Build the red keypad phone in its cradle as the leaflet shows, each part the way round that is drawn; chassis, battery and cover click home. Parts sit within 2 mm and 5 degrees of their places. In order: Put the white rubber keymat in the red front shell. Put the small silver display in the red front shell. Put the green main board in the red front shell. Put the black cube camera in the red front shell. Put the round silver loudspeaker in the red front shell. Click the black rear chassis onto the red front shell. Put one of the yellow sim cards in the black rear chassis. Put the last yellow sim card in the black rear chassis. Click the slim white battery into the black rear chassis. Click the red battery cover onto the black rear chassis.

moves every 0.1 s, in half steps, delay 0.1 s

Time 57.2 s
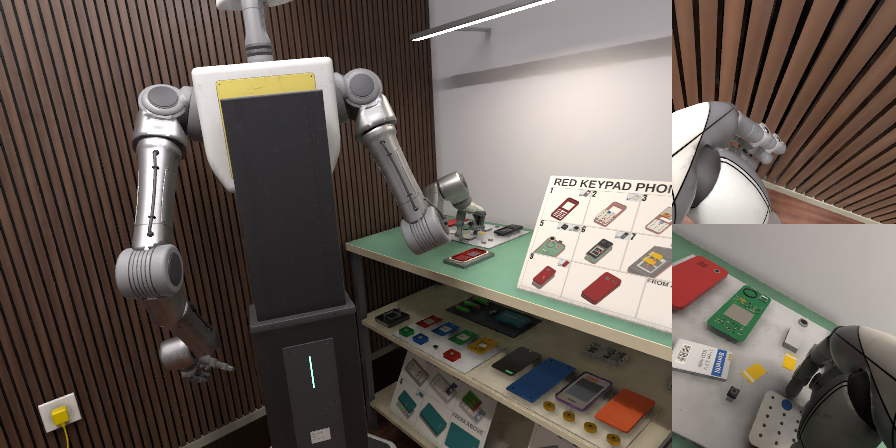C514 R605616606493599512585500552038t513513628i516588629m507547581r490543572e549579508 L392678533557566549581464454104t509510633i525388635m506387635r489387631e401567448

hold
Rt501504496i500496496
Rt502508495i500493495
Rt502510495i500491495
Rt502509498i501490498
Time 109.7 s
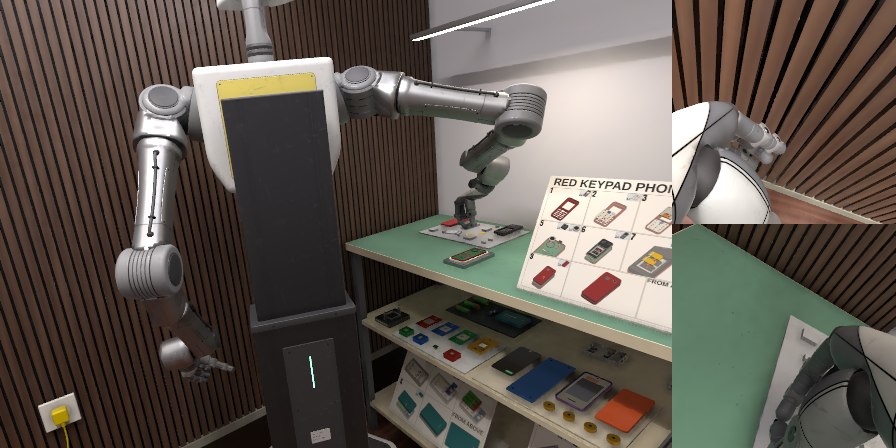C514 R600605594496600494456504590000t518541623i519559624m507547573r489545565e605511501 L392678533557566549581464454104t509510633i525388635m506387635r489387631e401567448

R502510390499498488500m500500499r500500499e428546385
R502516392497498488500t500506498e416558390
R500524410497500492500t500505498e418566418
R499530436498500494500e428564445
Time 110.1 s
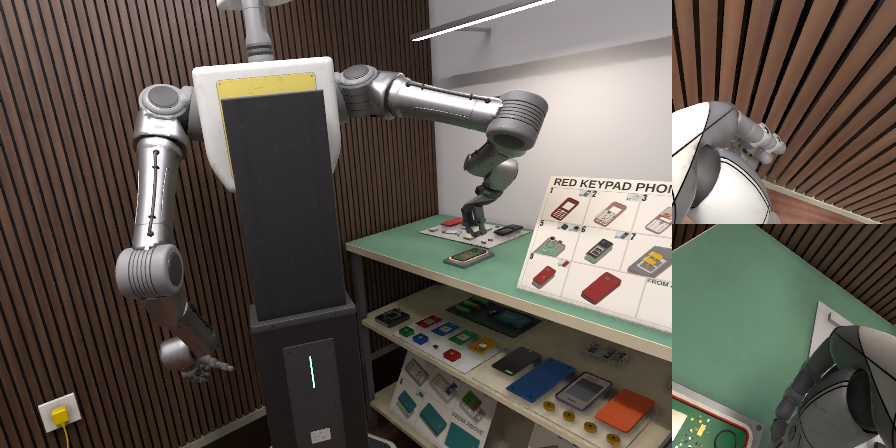C514 R601607572504600493455508589000t518541623i519559625m507547573r489545564e592517478 L392678533557566549581464454104t509510633i525388635m506387635r489387631e401567448

R498530468e452554474
R499526490e472540494
R498516502t500505498e490524503
Rt500504498e498508504
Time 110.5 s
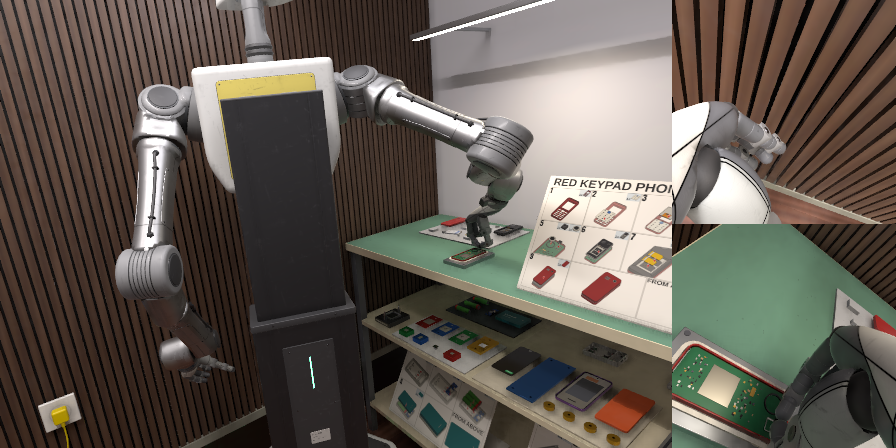C514 R601613563506600493456509589000t518541623i519559625m507547572r489545564e581528471 L392678533557566549581464454104t509510633i525388635m506387635r489387631e401567448

R498498500498500500500t500504498m500500501r500500501
Rt500504498
Rt500504499
R498500504
